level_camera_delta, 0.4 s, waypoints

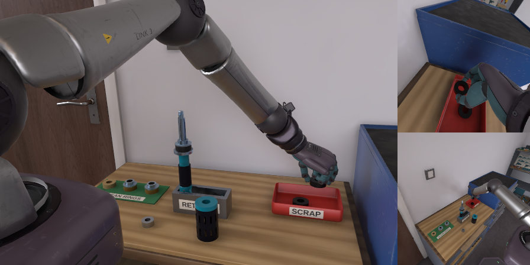R 301 384 767, 15 93 35, 92 0 -39, 22, tips 15 21 124, 15 72 125, 6 45 63, -10 43 56, -22 42 51. Base. Camera 466, -1 30 95, 100 5 0

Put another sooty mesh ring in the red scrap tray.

R499539499500499500485t501511498i501488498m500500500r500499500l501499501 B499500500
